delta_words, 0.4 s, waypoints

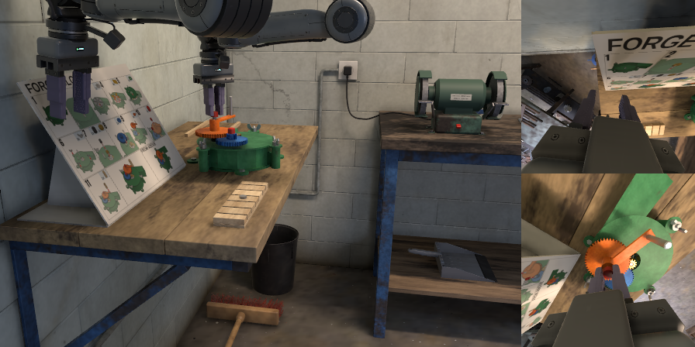R -123 225 1329, -1 100 0, 84 1 55, 18. L -339 147 895, -11 99 6, 43 0 90, 44. Base. Camera 1217, 0 29 96, 100 0 0

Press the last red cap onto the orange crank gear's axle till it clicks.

R down 5 tipaway 0 close 18 L right 0 B500500500
